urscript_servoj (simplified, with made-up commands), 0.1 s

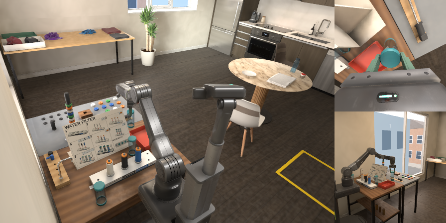R joints 4 63 41 0 76 -68, 756 -112 186, 0 0 -100, 90 -43 0, 57. Torso joints 479. Base. Camera -510 481 1141, 66 -50 -56, -55 -83 8
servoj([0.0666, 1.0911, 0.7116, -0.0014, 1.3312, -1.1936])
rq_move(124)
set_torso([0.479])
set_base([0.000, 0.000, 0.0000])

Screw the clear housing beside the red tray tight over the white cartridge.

servoj([0.0651, 0.9631, 0.8084, 0.0039, 1.3660, -1.2497])
rq_move(151)
